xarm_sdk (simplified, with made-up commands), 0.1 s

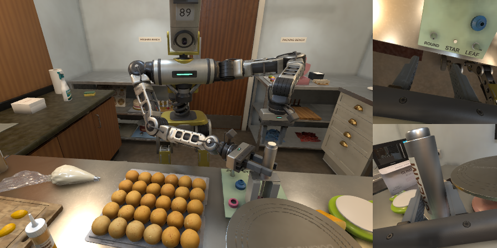R 587 231 179, 71 71 0, 71 -71 0, 33. L 422 313 178, 0 0 -100, -17 -99 0, 54. Base. Camera 1041 -57 560, -90 6 -44, 7 100 0
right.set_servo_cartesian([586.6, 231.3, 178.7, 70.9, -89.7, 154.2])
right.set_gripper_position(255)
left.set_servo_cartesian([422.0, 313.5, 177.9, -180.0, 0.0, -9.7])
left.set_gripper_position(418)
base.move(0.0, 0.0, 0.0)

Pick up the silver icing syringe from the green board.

right.set_servo_cartesian([579.9, 232.3, 189.2, 63.3, -89.7, 161.9])
right.set_gripper_position(0)
left.set_servo_cartesian([422.1, 313.6, 177.8, -180.0, 0.0, -9.7])
